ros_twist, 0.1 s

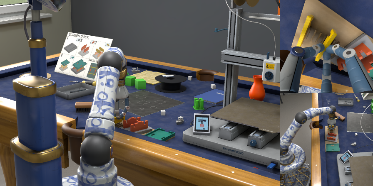R 457 372 53, -1 -1 -100, 15 -99 1, 1, tips 0 -13 145, 5 4 145, -5 4 146. Base. Camera -801 -1188 794, 63 71 -30, 75 -66 1

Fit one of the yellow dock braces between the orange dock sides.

twist: {linear: {x: 0.019, y: -0.025, z: 0.141}, angular: {x: 0.00, y: 0.00, z: 0.67}}
gripper: {position: 0.037}
thumb: {thumb_x: 0.000, thumb_y: 0.000, thumb_z: 0.000}
index: {index_x: 0.000, index_y: 0.000, index_z: 0.000}
middle: {middle_x: 0.000, middle_y: 0.000, middle_z: 0.000}
cmd_vel: {linear: {x: 0.000, y: 0.000}, angular: {z: 0.00}}
